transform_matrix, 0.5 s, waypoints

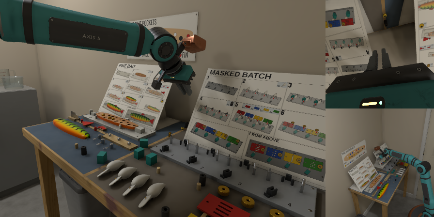R 433 -809 180, 49 -52 -70, 73 69 0, 12. Base. Camera -267 -637 300, 96 -11 -26, -11 -99 3
matrix: -0.484 0.727 0.487 0.433 0.512 0.687 -0.516 -0.809 -0.709 0.000 -0.705 0.180; gripper: 0.012
base: 0.000 0.000 0.000

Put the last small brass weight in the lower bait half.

matrix: -0.484 0.728 0.485 0.428 0.515 0.685 -0.515 -0.804 -0.708 0.000 -0.706 0.181
